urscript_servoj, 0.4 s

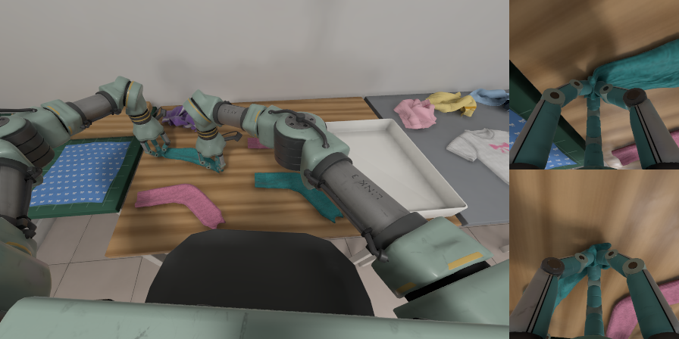R joints 82 -19 -96 43 -124 99 43, 530 164 797, 0 0 -100, -98 18 0, 3, tips 0 -9 147, 8 6 148, -10 6 147. L joints 83 45 -94 65 -120 95 -86, 588 390 797, 0 0 -100, 22 -98 0, 3, tips 0 8 147, 8 -5 147, -9 -6 147. Torso joints 299. Base. Head 3 52. Camera 101 6 1328, 62 3 -79, 5 -100 0
servoj([1.4294, -0.3378, -1.6684, 0.7429, -2.1592, 1.7252, 0.7425]) # right
rq_move(249) # right
set_thumb([0.000, -0.009, 0.147]) # right
set_index([0.008, 0.006, 0.148]) # right
set_middle([-0.010, 0.006, 0.147]) # right
servoj([1.4422, 0.7878, -1.6335, 1.1354, -2.0919, 1.6598, -1.5009]) # left
rq_move(250) # left
set_thumb([0.000, 0.008, 0.147]) # left
set_index([0.008, -0.005, 0.147]) # left
set_middle([-0.009, -0.006, 0.147]) # left
set_torso([0.299])
set_base([0.000, 0.000, 0.0000])
set_head([0.0489, 0.9002])

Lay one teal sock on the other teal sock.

servoj([1.4742, -0.3599, -1.6626, 0.7158, -2.1393, 1.7640, 0.7169]) # right
rq_move(236) # right
set_thumb([0.000, 0.009, 0.137]) # right
set_index([-0.014, -0.008, 0.132]) # right
set_middle([0.012, -0.007, 0.133]) # right
servoj([1.4925, 0.7999, -1.6477, 1.1911, -2.1048, 1.7102, -1.4802]) # left
rq_move(236) # left
set_thumb([0.000, -0.010, 0.136]) # left
set_index([-0.013, 0.007, 0.131]) # left
set_middle([0.012, 0.008, 0.131]) # left
set_base([0.000, 0.000, 0.0001])
